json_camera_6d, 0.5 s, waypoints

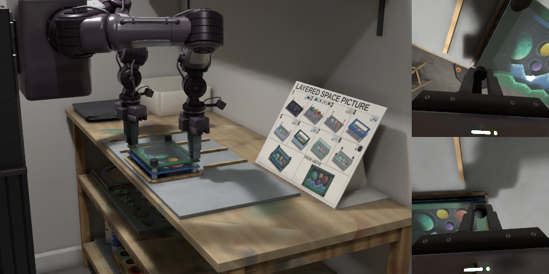R -35 49 1695, 0 96 28, 46 25 -85, 24. L -243 9 1830, 0 96 28, 72 20 -66, 24. Base. Camera 609, 0 -96 -28
{"right": {"position": [-0.035, 0.049, 1.695], "rotation": [0.889, -0.130, 0.440, 0.459, 0.253, -0.852], "gripper": 0.024}, "left": {"position": [-0.243, 0.009, 1.830], "rotation": [0.694, -0.204, 0.691, 0.720, 0.199, -0.665], "gripper": 0.024}, "base": [0.000, 0.000, 0.000]}

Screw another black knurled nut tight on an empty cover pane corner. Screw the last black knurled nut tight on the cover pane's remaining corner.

{"right": {"position": [-0.036, 0.050, 1.695], "rotation": [0.763, 0.181, -0.621, -0.646, 0.219, -0.731], "gripper": 0.000}, "left": {"position": [-0.242, 0.009, 1.830], "rotation": [0.927, 0.107, -0.358, -0.374, 0.266, -0.889], "gripper": 0.000}, "base": [0.000, 0.000, 0.000]}
